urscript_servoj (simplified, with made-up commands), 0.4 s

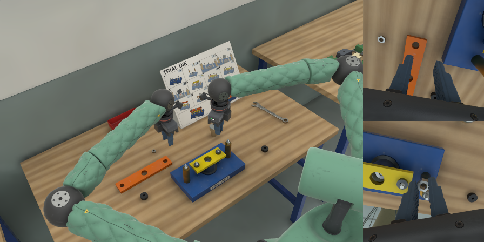R joints 109 32 -94 113 106 -90 -135, 661 -17 173, 1 -1 -100, 57 -82 1, 16. L joints 104 46 -92 109 -78 94 -18, 731 185 150, -1 0 -100, -98 -17 1, 32. Torso joints 497. Base. Camera -199 480 1147, 68 -27 -68, -42 -91 -7
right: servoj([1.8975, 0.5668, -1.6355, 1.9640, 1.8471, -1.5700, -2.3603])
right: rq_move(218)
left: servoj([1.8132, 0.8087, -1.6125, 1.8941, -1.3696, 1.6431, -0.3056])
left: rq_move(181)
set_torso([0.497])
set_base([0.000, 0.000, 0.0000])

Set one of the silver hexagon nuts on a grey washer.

right: servoj([1.8700, 0.5308, -1.5768, 2.0328, 1.8538, -1.5865, -2.7803])
right: rq_move(255)
left: servoj([1.7510, 0.7857, -1.6421, 1.7302, -1.4438, 1.6030, -0.4533])
set_base([0.000, 0.000, -0.0002])
